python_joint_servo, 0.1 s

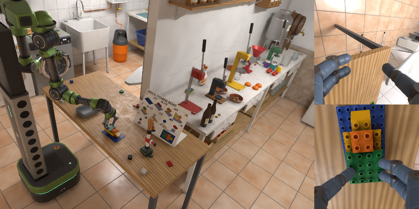R joints 64 0 95 37 -81 110, 318 -558 74, -1 -1 -100, -100 -10 2, 38, tips 0 -28 145, 12 27 147, -12 27 146. L joints 45 -8 99 75 -52 107, 508 420 140, 62 -15 -77, 78 1 62, 51, tips 0 35 145, 12 -34 147, -12 -34 146. Torso joints 816. Base. Camera -485 -1644 1259, 63 52 -58, 69 -71 12
right.servo_j([1.111, 0.000, 1.667, 0.639, -1.418, 1.912])
right.gripper.move(0.038)
right.move_thumb(0.000, -0.028, 0.145)
right.move_index(0.012, 0.027, 0.147)
right.move_middle(-0.012, 0.027, 0.146)
left.servo_j([0.779, -0.138, 1.725, 1.314, -0.906, 1.865])
left.gripper.move(0.051)
left.move_thumb(0.000, 0.035, 0.145)
left.move_index(0.012, -0.034, 0.147)
left.move_middle(-0.012, -0.034, 0.146)
torso.move(0.816)
base.move(0.000, 0.000, 0.000)

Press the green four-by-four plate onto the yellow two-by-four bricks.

right.servo_j([1.110, 0.000, 1.669, 0.638, -1.419, 1.914])
right.gripper.move(0.023)
right.move_thumb(0.000, -0.004, 0.136)
right.move_index(0.012, 0.008, 0.141)
right.move_middle(-0.012, 0.009, 0.141)
left.servo_j([0.778, -0.139, 1.726, 1.313, -0.905, 1.867])
left.move_thumb(0.000, 0.034, 0.146)
